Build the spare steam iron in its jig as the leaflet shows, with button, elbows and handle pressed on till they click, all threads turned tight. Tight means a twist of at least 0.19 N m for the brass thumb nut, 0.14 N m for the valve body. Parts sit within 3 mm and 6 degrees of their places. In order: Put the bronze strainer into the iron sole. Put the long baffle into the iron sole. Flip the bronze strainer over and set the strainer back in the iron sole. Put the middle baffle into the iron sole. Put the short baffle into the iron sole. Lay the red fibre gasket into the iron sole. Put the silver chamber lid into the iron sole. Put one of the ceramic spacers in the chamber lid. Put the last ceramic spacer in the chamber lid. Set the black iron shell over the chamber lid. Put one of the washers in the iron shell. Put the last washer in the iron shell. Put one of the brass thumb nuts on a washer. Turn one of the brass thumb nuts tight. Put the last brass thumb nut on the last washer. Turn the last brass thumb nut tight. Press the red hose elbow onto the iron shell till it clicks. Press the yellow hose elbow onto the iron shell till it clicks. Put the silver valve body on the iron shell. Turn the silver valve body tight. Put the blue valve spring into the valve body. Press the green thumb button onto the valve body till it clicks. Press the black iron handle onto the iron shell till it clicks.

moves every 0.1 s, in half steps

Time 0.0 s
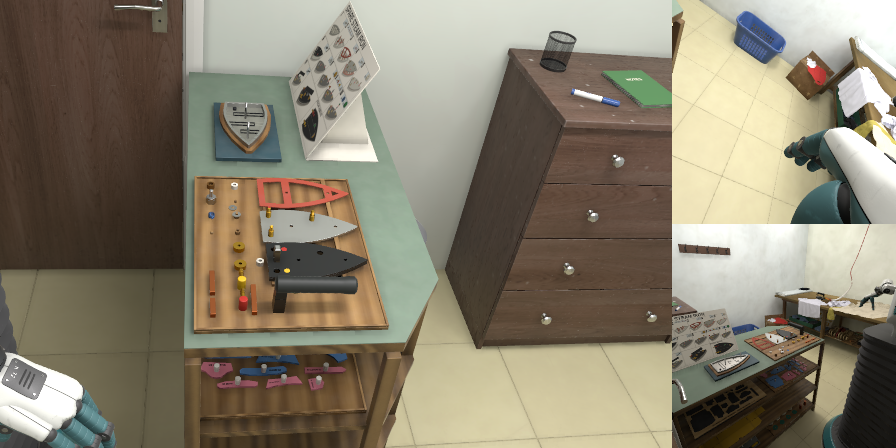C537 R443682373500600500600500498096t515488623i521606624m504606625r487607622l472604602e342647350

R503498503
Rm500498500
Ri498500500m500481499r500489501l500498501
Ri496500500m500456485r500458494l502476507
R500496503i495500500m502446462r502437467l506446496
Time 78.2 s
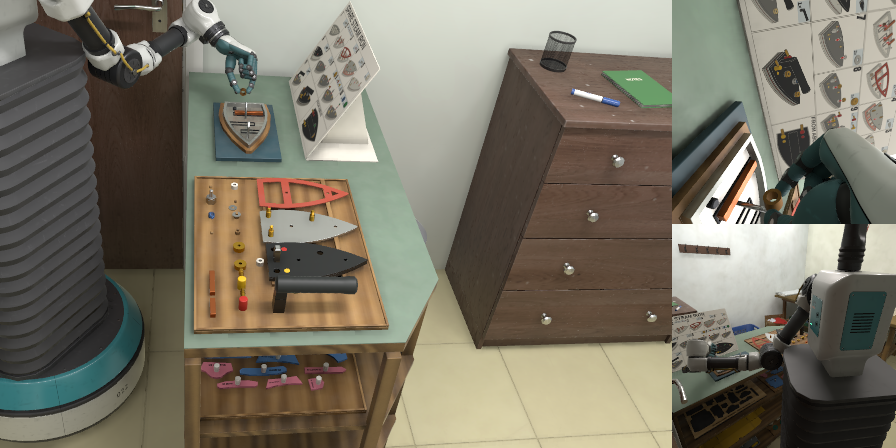C537 R468722673517571432597500524006t515531624i516560625m507544567r490541559l479540554e396694632

R497478500501498502500
R497468503505496503500
R497464505511494509500
R495470510516490515500
R493480514523484520500
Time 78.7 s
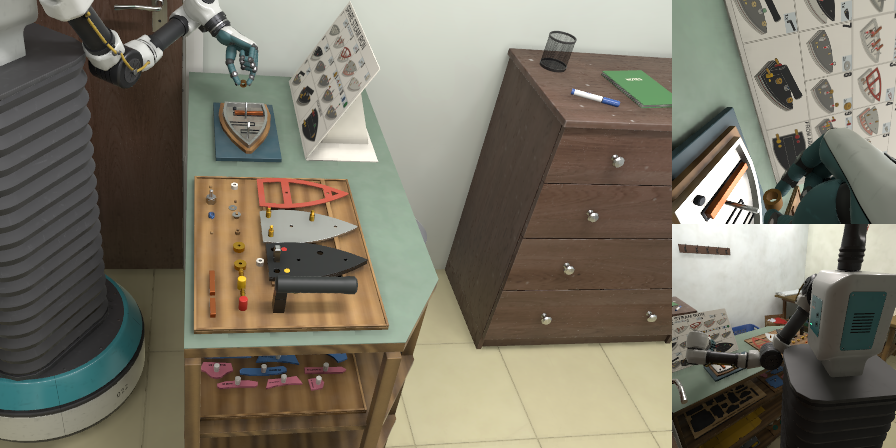C537 R468716674515576437596504528006t515531624i516560625m507544567r490541559l479540554e396694632

R493488516527482522500
R494492518528482523500
R496492517529482525500
R496494517529482525500
R493494516529482525500t500504499r500501501
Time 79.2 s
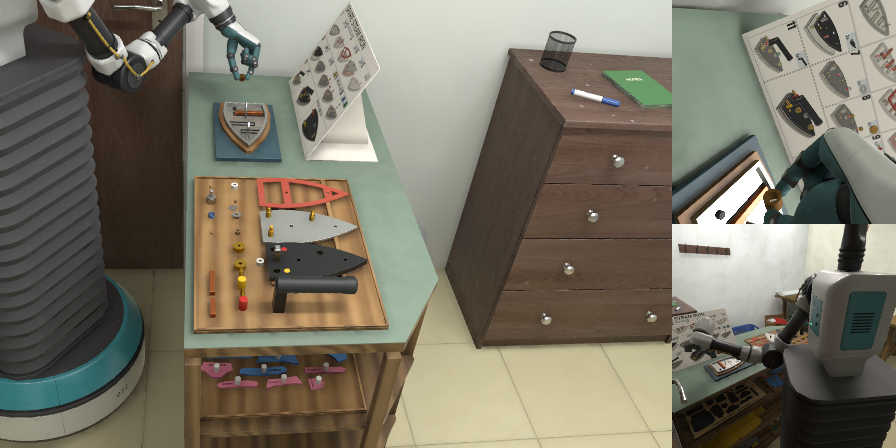C537 R467715679506591459588514545006t515531624i516560625m507544567r490541559l479540554e400695628

R494496518528480526500
R494494518528480526500
R496494517529482525500t501506498i501495499
R496494517529482525500t501507498i501494499m500500499r500501499
R496496517529482525500t501506499m500500498r500501498l500500499
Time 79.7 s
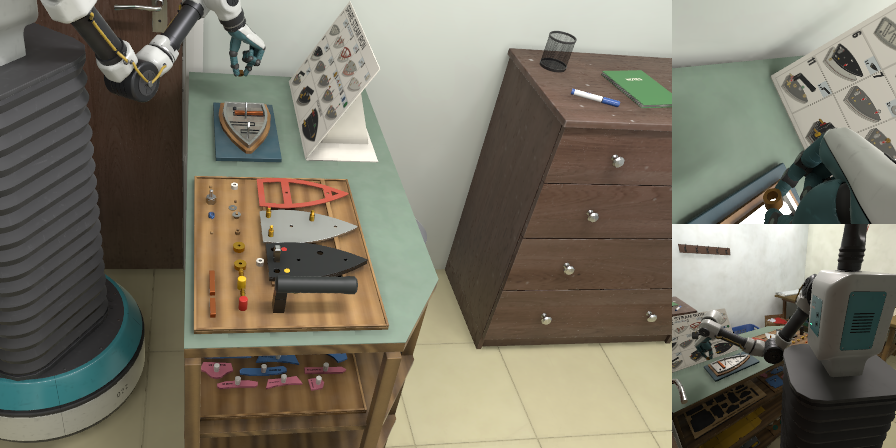C537 R466715685490598482576519563004t515533624i516559625m507544567r490542560l479540554e409696620

R494496518529482525500t500503500
R494498518531482527500t499501500i500498499m499500500r500500499
R496498520531482527500t499496501i499504501m500500503r500499502l500500502
R498498513523486520500t500501501i500501502m500500509r500498507l500499506
R497496505
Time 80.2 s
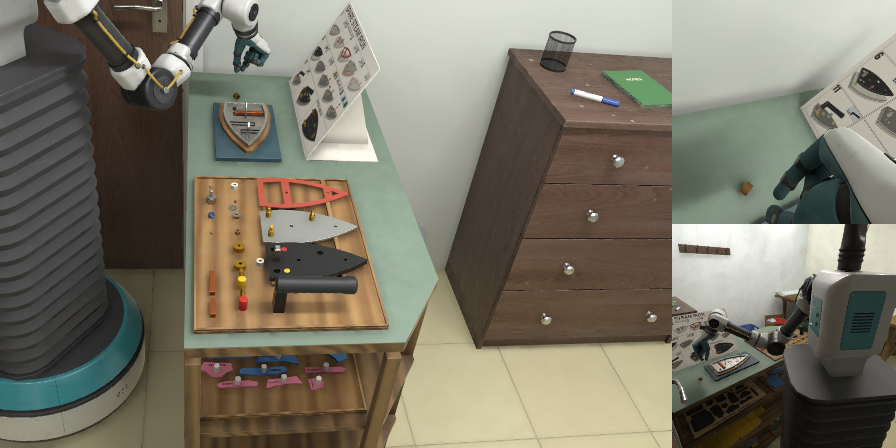C537 R465715690471596502561517577000t515535624i516557625m507544569r490541562l478540556e420694610

Rt500504500i500496500
Rt500504500i501495499
Rt499504500r500500501
Rt500503500i500498500
Rt500503500
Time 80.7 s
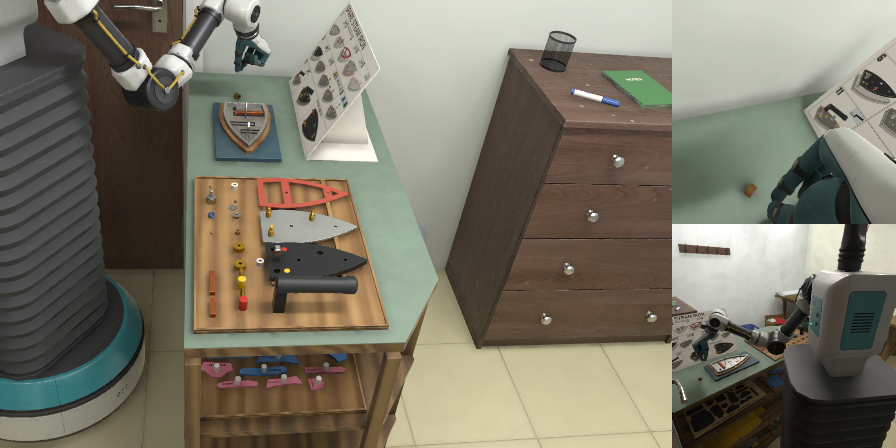C537 R464715690470595503560517578000t515540624i517553626m507544574r490540566l478539559e421694609

R498502501504504502500t500501500i499500500
R497508505511510504500t500494500i499507500
R496518511520518504500t500487500i499513500
R495524515526522506500t500486500i499514500
R494528518531526508500
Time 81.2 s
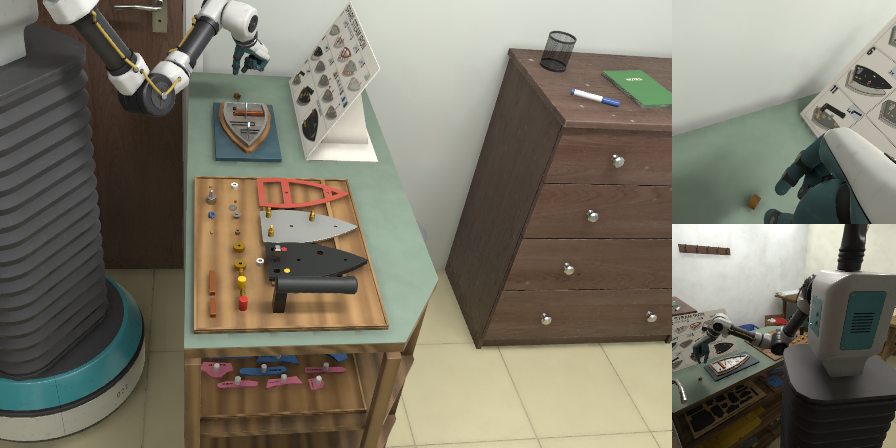C537 R464719693468593517568510573010t515529625i515564626m507544574r490540566l478539559e419696604

R493528519531526508500
R494538518528524508500
R495554512521520506500
R497568508514512504500
R495574504
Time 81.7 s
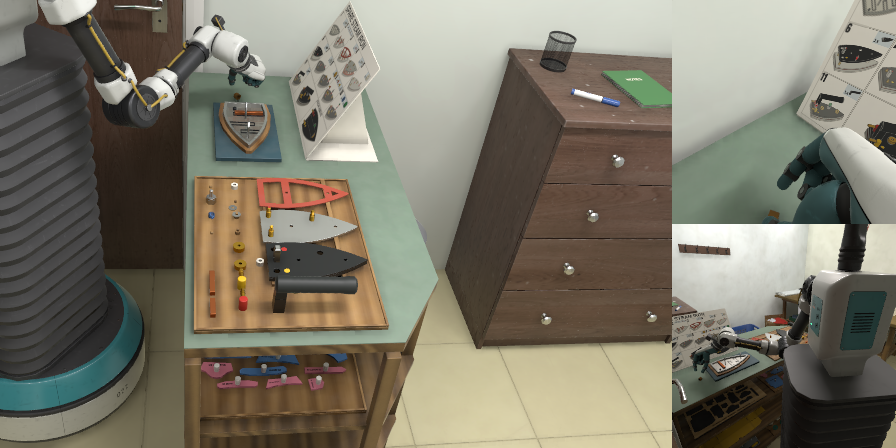C537 R463730698467585541579501561016t515525625i515568626m507544574r490540566l478539559e412701599

R498556501
R497532500
R497510500
hold
hold
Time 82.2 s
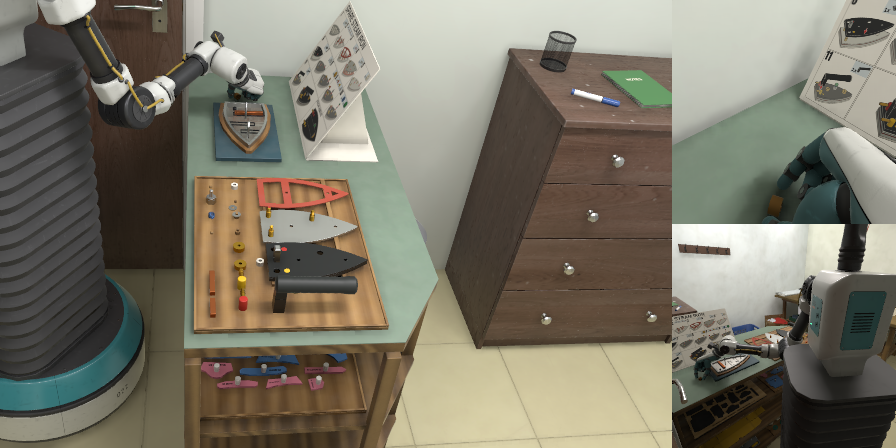C537 R463739698467585542580500561016t515525625i515568626m507544574r490540566l478539559e410702599

hold
hold
R500498500502496499500
R498500501502492499500
R500502500
R497502500
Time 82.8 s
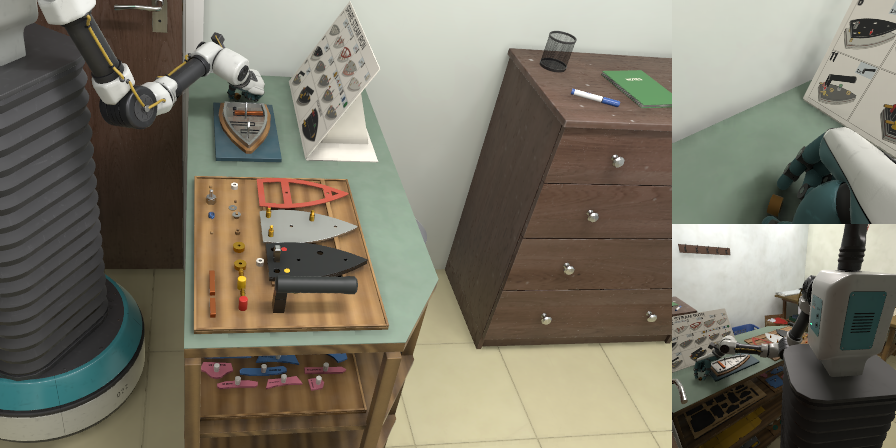C537 R463740698466585542577500563016t515525625i515568626m507544574r490540566l478539559e411701599

R497502500
R497502500
R497502500
hold
R497496500
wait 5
R497498500
hold
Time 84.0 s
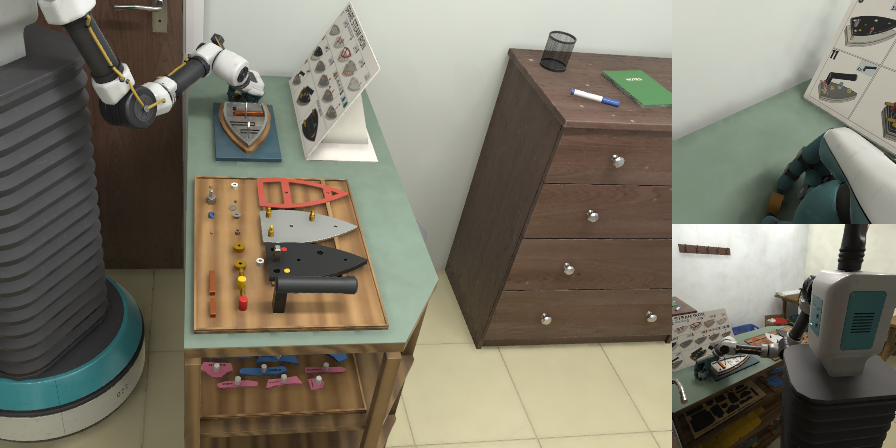C537 R463740698466585542577500563016t515525625i515568626m507544574r490540566l478539559e411701599

hold
Rt500506500i500494500
hold
Rt500506500i500493500
Rt500505500i501493500
Rt500505500i501493500
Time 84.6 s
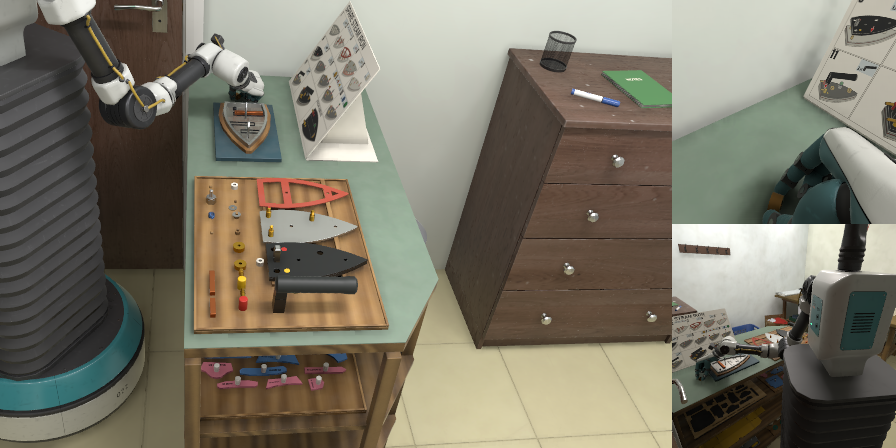C537 R463740698466585542577500563006t516531625i516560626m507544574r490540566l478539559e411701599

Rt499502499i500497499
Rt500507497i501493497m500500499r500500499
Rt500511496i502489495m500500497r500500497l501500497
Rt500508498i501493498
Rt500506499i501495499m500500497r500500497
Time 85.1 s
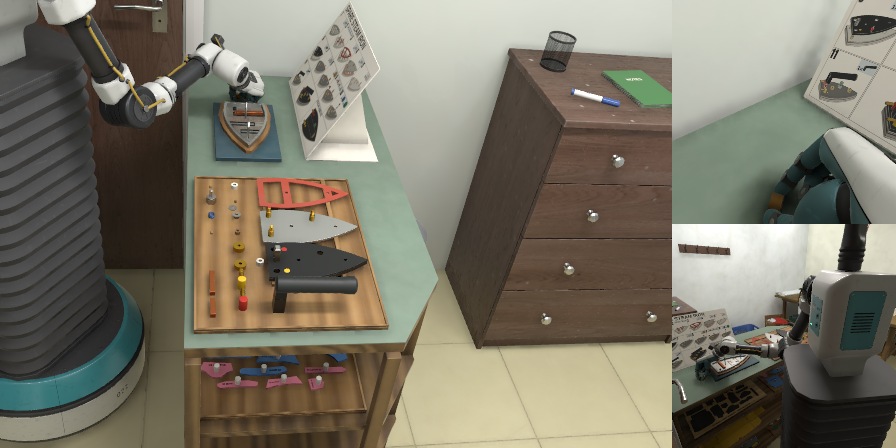C537 R463740698466585541577500563005t515532624i516559626m507544572r490540563l479539557e410701599

Rm500500497r500500497l500500498
Ri501494498m500500497
Rm500500497r500501498l500501498
hold
R497496500
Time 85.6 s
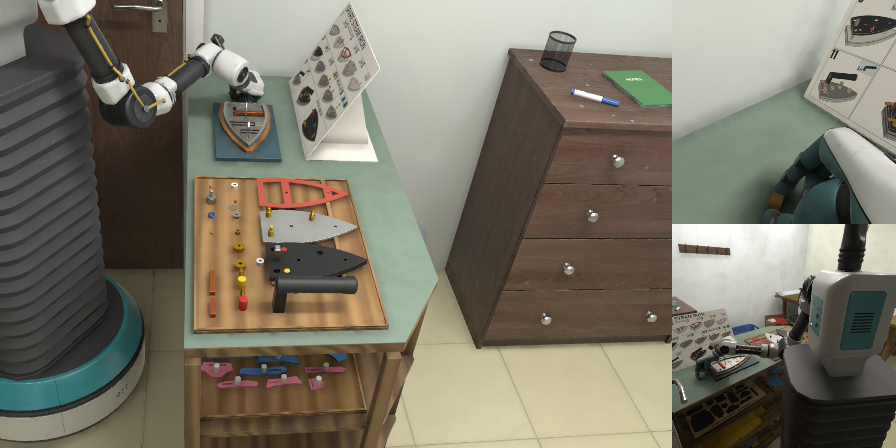C537 R463740698466585542577500563005t515532625i516559626m507544568r490541560l479540554e411701599

R497490500
R497482500496494493500
R497474500494486481500
R495474504492482472500
R493480504491480471500
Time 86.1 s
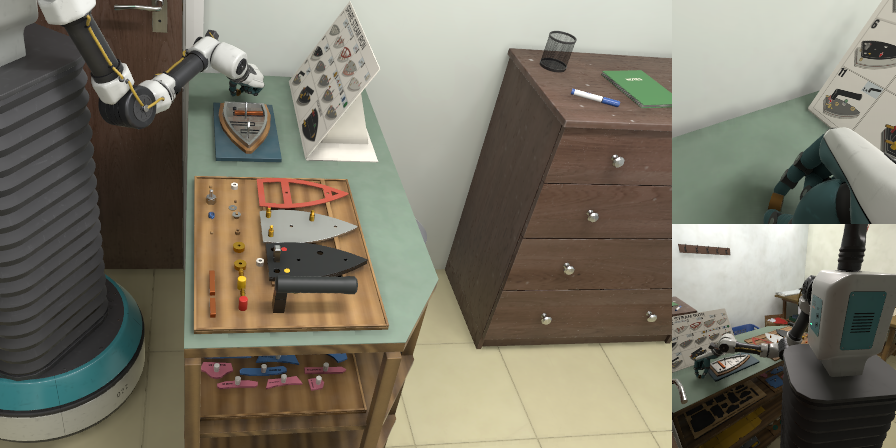C537 R463737698474590535571493570006t515531625i516559626m507544568r490541560l479540554e410701600

R493486504490480469500
R494490502490478469500
R493492501490478469500
R493492501491478468500t502506498r500501499
R493492501491480468500
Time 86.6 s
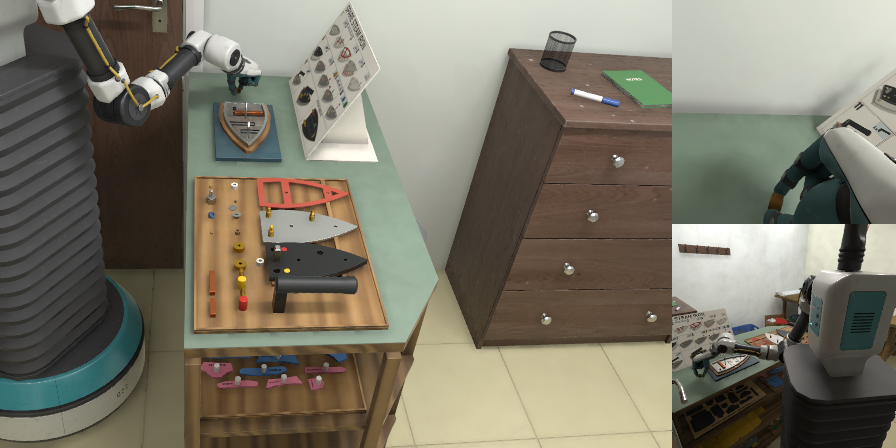C537 R463735698492597525555484582006t515531625i516559626m507544568r490541560l479540554e406702602

R493494501491480471500
R493494501491480471500
R491496502490478469500
R493496501491478468500
R493498501491478468500
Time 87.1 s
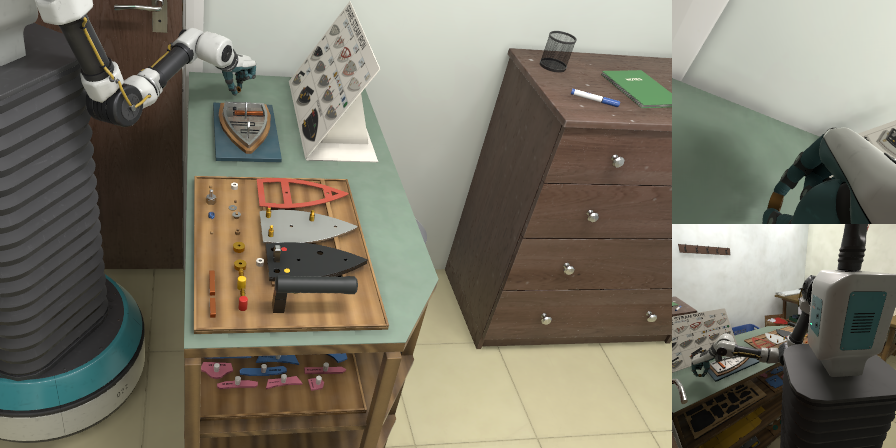C537 R462735698514598517534479592006t517531624i516559626m507544568r490542559l479540554e402703604

R492500499490480469500
R492500499490480469500
R493500501491480471500
R493502501491480471500
R492502499490480469500
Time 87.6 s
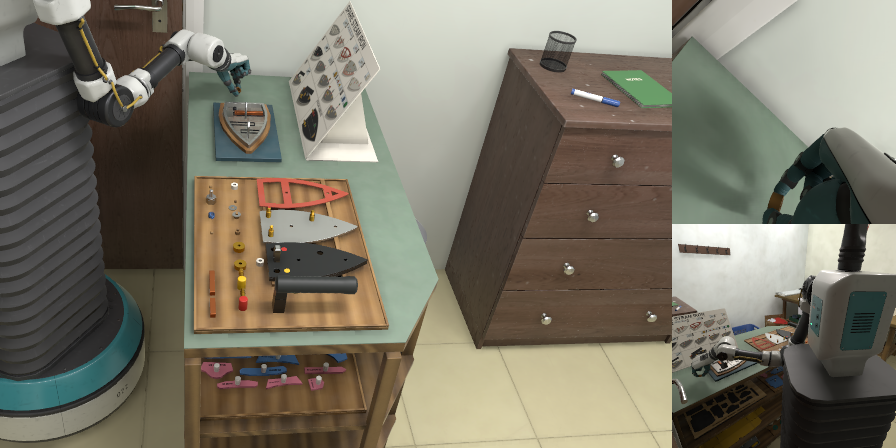C537 R462735698538591513510482598006t517531624i516559626m507544568r490542559l479540554e397704605

R492504499491478468500
R494504500491478468500
R494506500490478469500
R493506498490480469500
R493508498490480469500
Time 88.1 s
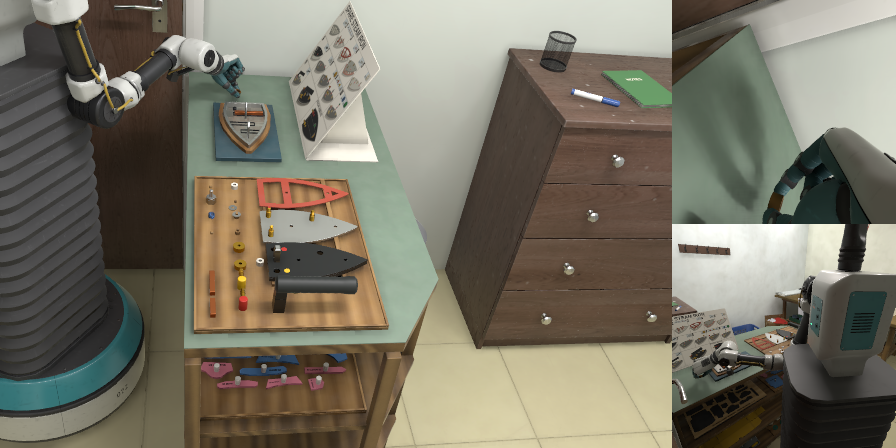C537 R462737698559579515488491599006t517531624i516559626m507544568r490542559l479540554e391705605

R493508498492480470500
R494508500491478471500
R496506498492484475500
Rt499506499
R497498500499498496500
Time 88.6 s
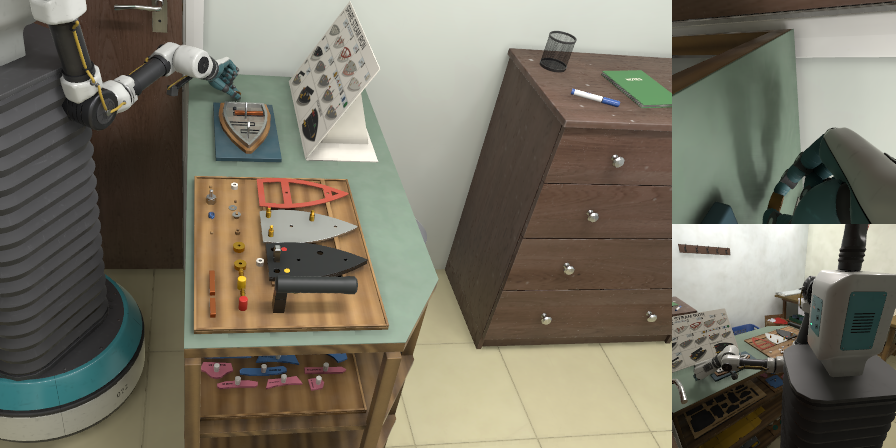C537 R461739698571568518475500597006t516531624i516559626m507544568r490542559l479540554e388706603

hold
hold
hold
R497502500
R497506500
R497508500
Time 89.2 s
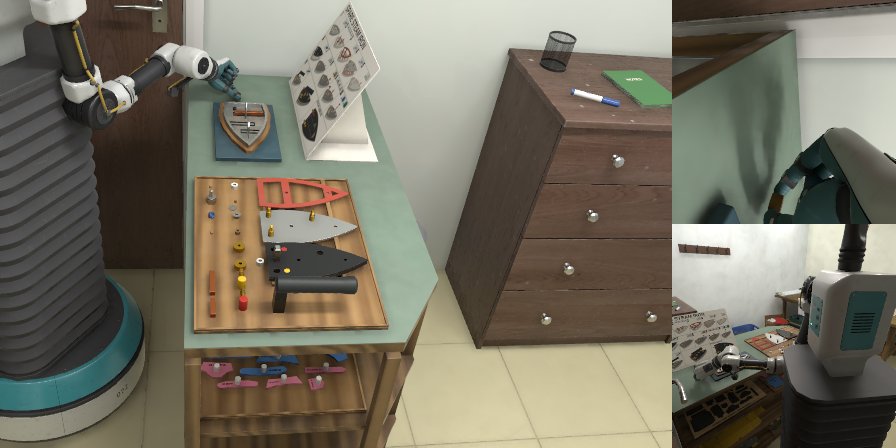C537 R461739698571568519474500597006t515531625i516559626m507544568r490542559l479540554e388706603

R498506501
Rt502506498
R498500501
R497502500
R497504500
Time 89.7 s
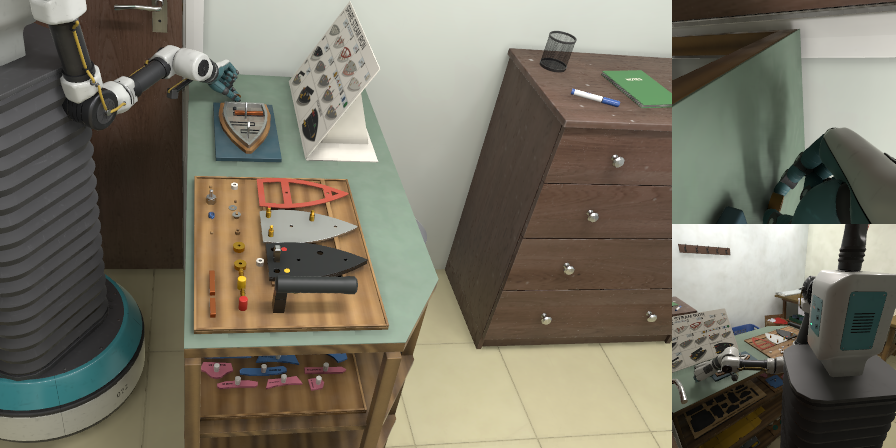C537 R461741698571568519474500597006t516531624i516559626m507544568r490542559l479540554e388706603

R497498500t501507499
Rt502508498i501493498m500500499
Rm500500498r499500499l500500499
hold
Rr500501498
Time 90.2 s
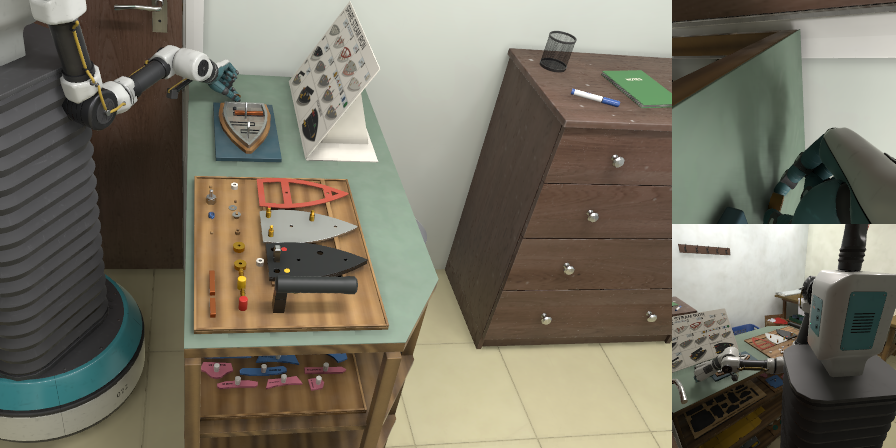C537 R461741698571568519474500597005t516531624i516559626m507544566r490541559l478540553e388706603

hold
Rm500500499
Rt501504499i501497499
Rt500499500i500501500m500500501r500499501
Rt500497500i500502500m500500501
Rt500496500i499504500
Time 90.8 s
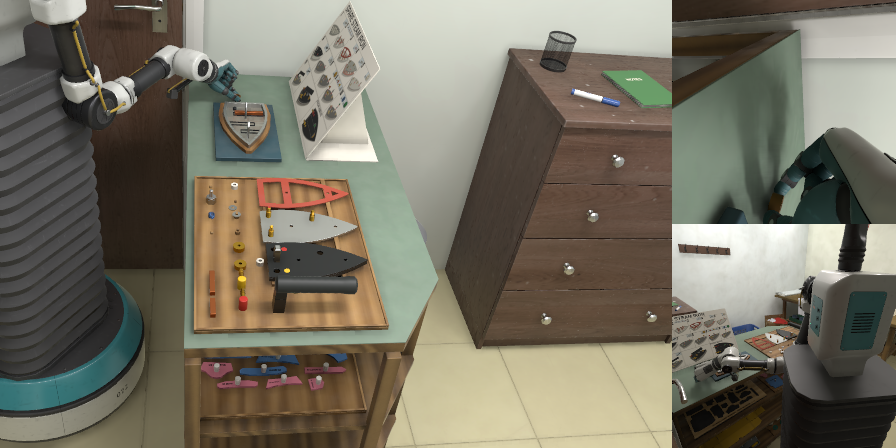C537 R461741698571568519474500597008t515530624i516560626m507544566r490542558l478540553e388706603

Rt500492500i499510500m500500502r500500502l500500502
Ri499511500m500501503r500500503l501498503
Rt500494500i500506500m499501504r500500504l501498503
R499496498i500501500m499500502l501499503
Rt500498500m500500502
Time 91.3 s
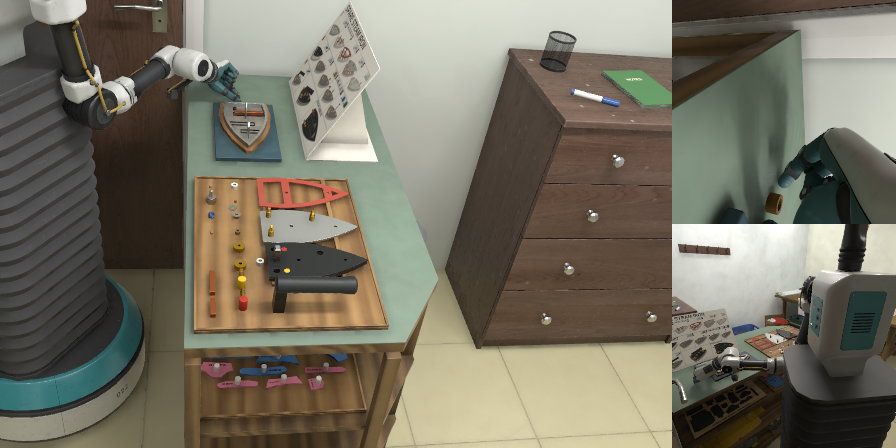C537 R461741698571568519474500597021t515522624i515570626m506545570r490541562l479539557e388706603

R500494500t500502500m500498504r500499504l500501503
R498494501t500507499i500495499r500499502l500501502
Rt500501500i500499500m500499503r500499502
Rt500503500i500495499m500500501
Rt500500501i500501500
hold
R497494500501502502500
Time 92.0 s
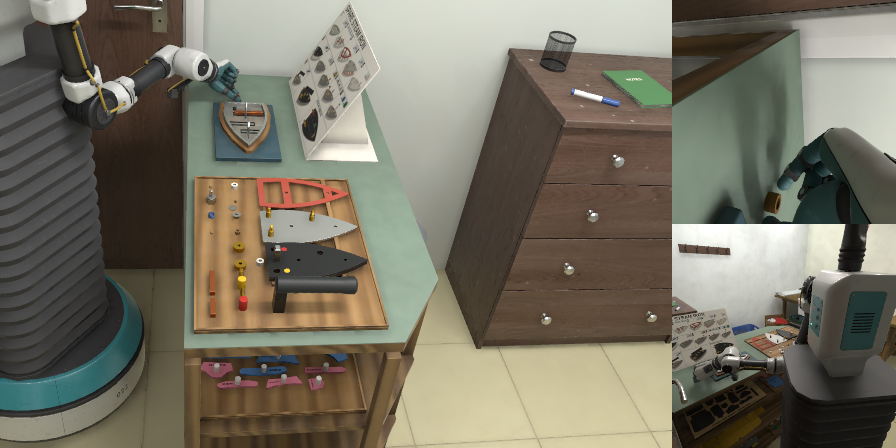C537 R461740698571568519474500597015t515525625i515567625m506543574r490540566l479540559e388706603

R500486500502510512500
R501476502504520520500
R503468503505526525500
R501472502505528527500
R501478502505528527500
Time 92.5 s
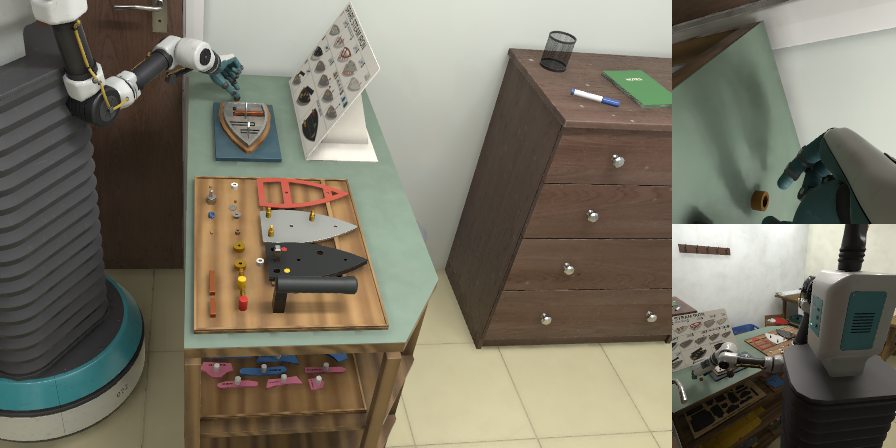C537 R461736698561578511490494599016t515525625i515568625m506543574r490540566l479540559e389705606

R501488502505528527500
R501494502504526526500
R503494500504526526500
R503494500504526526500
R503496500505528527500
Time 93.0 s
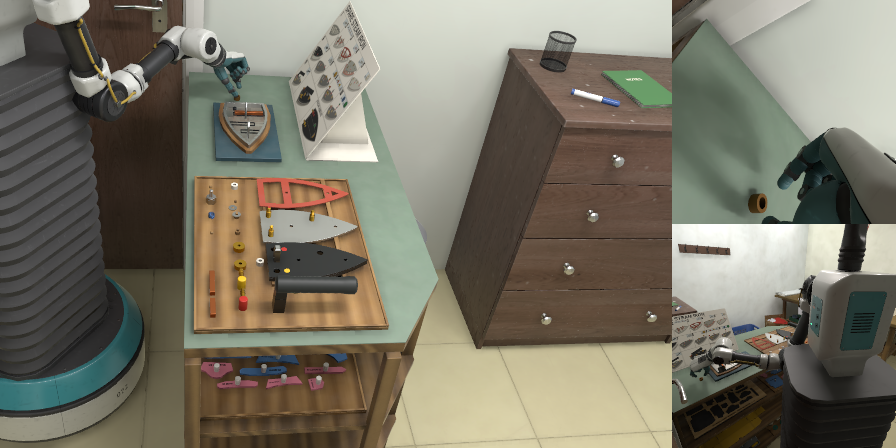C537 R462735698543590502516491598016t515525625i515568625m506543574r490540566l479540559e393704610

R503496500505526527500
R503496500505526527500
R503494500505526525500
R502498499505528525500
R502504499505528527500
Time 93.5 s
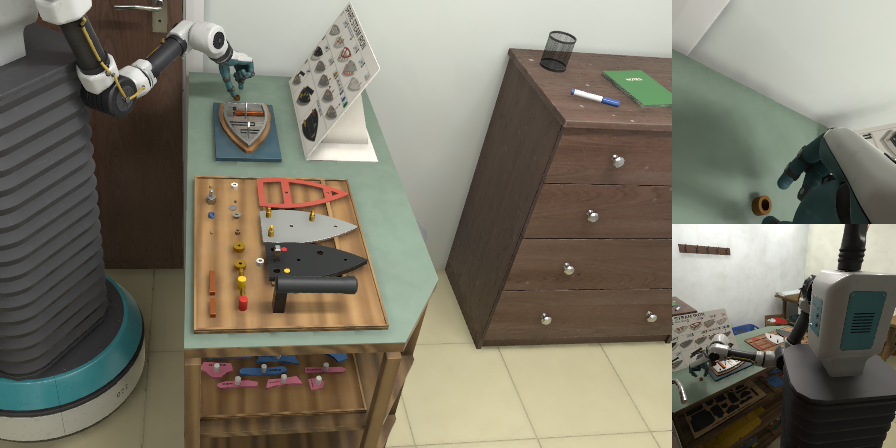C537 R462736698521598499540493591016t515525625i515568625m506543574r490540566l479540559e397702613

R503506500505526527500
R504508499505526527500
R502508499504524523500
R502504499502516514500
hold
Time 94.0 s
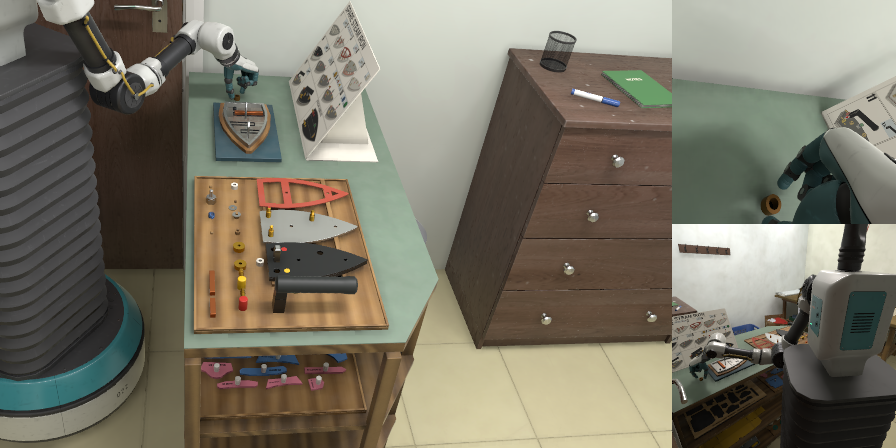C537 R462738698500600500559500581016t515525625i515568625m506543574r490540566l479540559e401701615

hold
hold
R497502500502500499500
R497506500
R499508498
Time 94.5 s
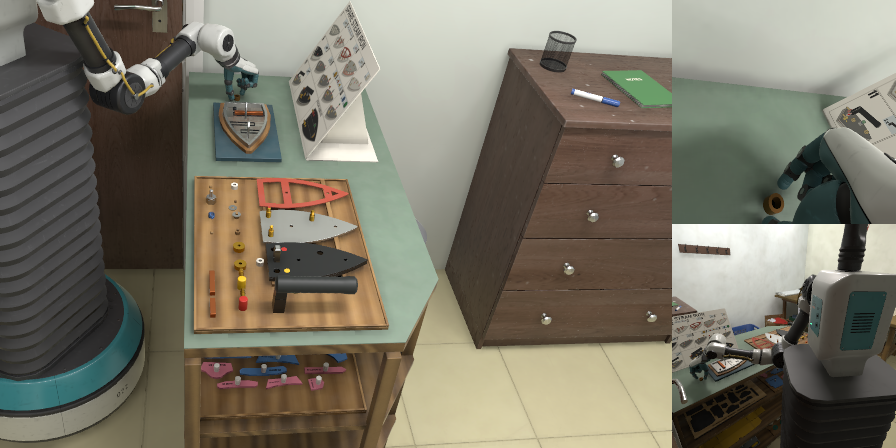C537 R462739698500600500559500581016t515525625i515568625m506543574r490540566l479540559e401701614

R499504498
hold
R497498500
hold
hold
R497498500
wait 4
Rt500499499
R497500500
hold
hold
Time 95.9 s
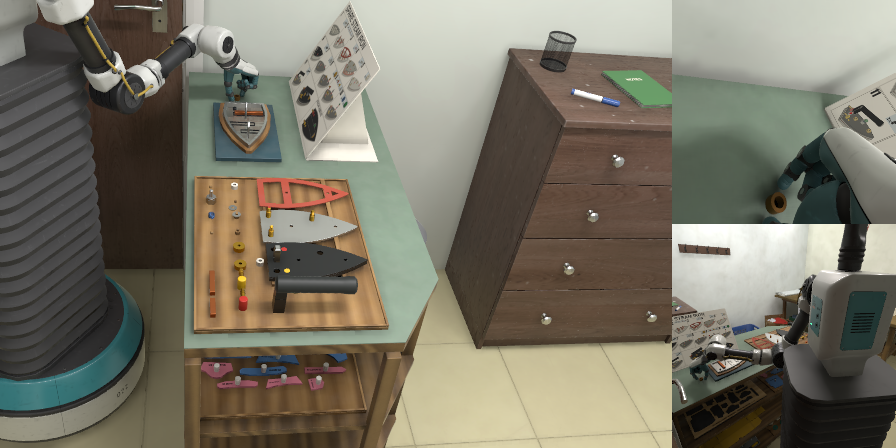C537 R462740698500600501559499581016t515525624i515568625m506543574r490540566l479540559e401701614

Rt500500501
Ri499501501
hold
hold
Ri500501500
hold
hold
hold
Rt501499500
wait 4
Ri500502499
hold
hold
Rt501499500i500500501
Ri500499501
hold
hold
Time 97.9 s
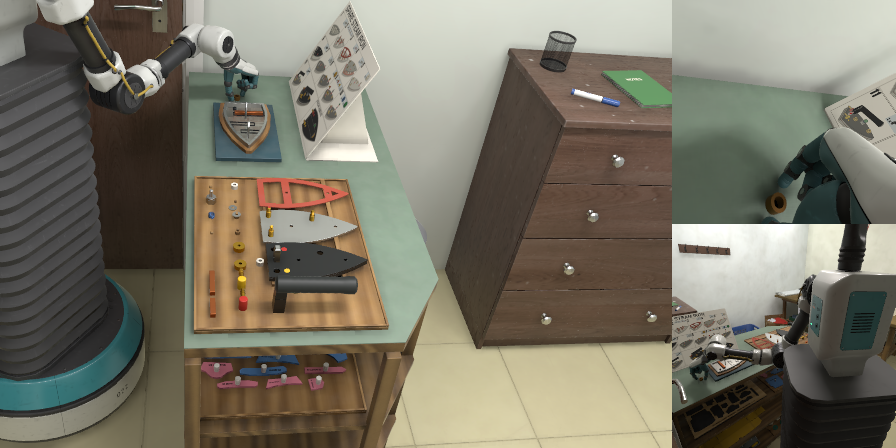C537 R462740698500600501559499581017t515524624i515570626m506543574r490540566l479540559e401701614

hold
Ri499499500
Ri499498500
hold
R499500498i500498499
Rt499500500
hold
Ri500501500
Rt499500500
hold
hold
Rt498500500
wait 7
Rt498500500
hold
hold
Rt497500500
hold
hold
Rt498500501
hold
hold
Rt498500500
hold
hold
hold
Rt498499499
hold
hold
hold
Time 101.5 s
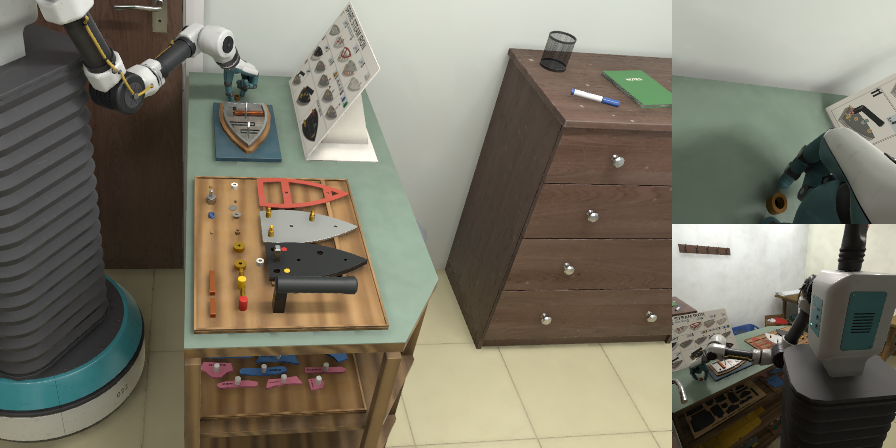C537 R462740698500600500559500581016t514525624i515569625m506543574r490540566l479540559e401701615

hold
R499498498
R499496498
Rt499500500
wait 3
R500496500t501500500
R501496502
hold
hold
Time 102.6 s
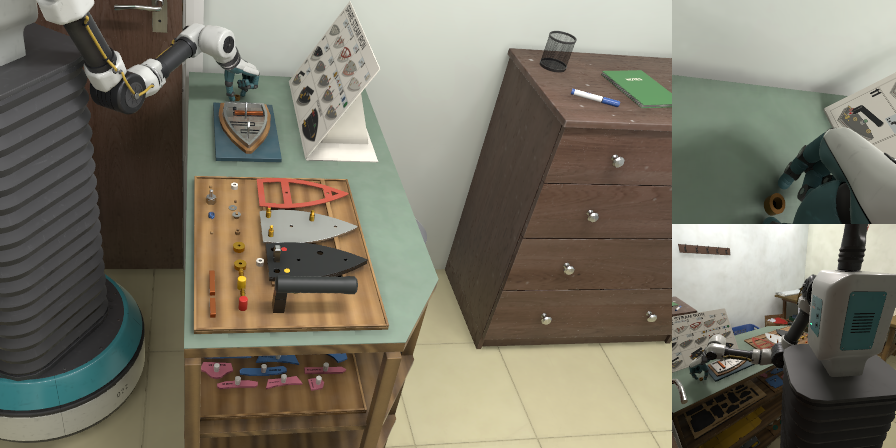C537 R463740698500600500559500581016t514525624i515569625m506543574r490540566l479540559e401701615

hold
Rt501504500i500497500
hold
Rt500504500i500496500
Rt500503500i500496500
Rt500503500
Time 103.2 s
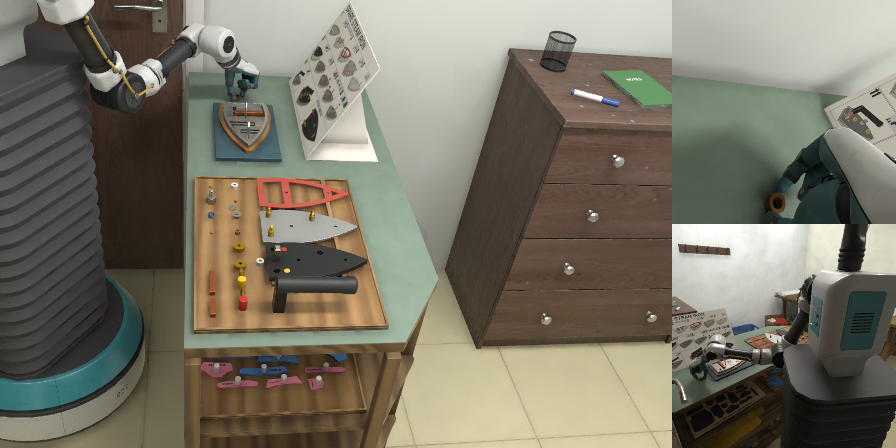C537 R463740698500600500559500581009t515530624i515564625m506543574r490540566l479540559e401701615

Rt500503500i500496500
Rt500503500i500496500
Rt500503500i500496500
Rt500499500i500499500
Rt500504499i501496499m500500499r500500499l500500499
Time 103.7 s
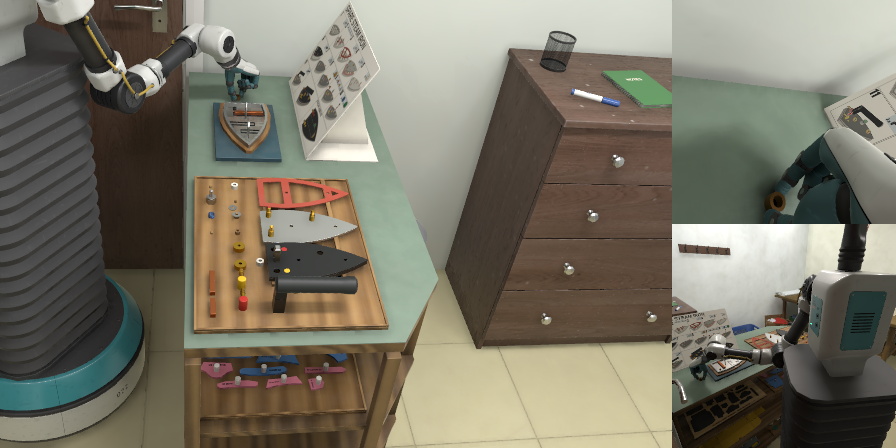C537 R463740698500600501559500581006t515531624i515561626m506543574r490540566l479540559e401701615

Rt501509497i502492497m500500497r500500497l500500497
Rt501511497i502490497
Ri501491497m500500497r500500497l501500497
Rt501510497i501490497m500500497r500500497
Rm500500497l501501498
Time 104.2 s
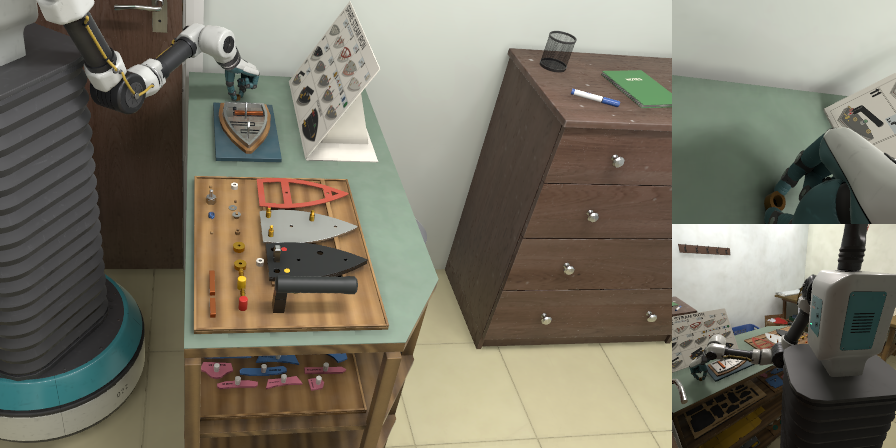C537 R463740698500600500559500581004t515533624i516560625m506543569r491540561l479540555e401701615

Rm500500497r500500497l500500498
hold
R499494498m500500497r500501497l500500498
R499488498
R497480500m500500497r499501498l500501498
